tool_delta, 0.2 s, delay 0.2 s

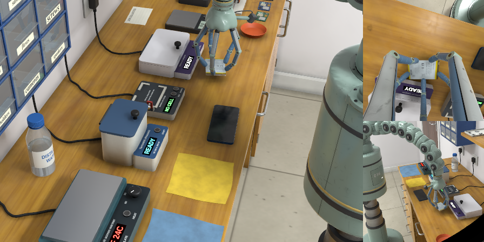R 141 953 1471, 0 100 0, -81 0 -58, 64, tips 0 -31 190, 31 -10 191, 28 38 191, -21 29 191, -45 -15 191. Camera 996, 2 63 78, 100 -3 0

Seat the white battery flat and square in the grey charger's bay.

R503508492500500500485t500513496i479507493m486481495r513482493l522507495
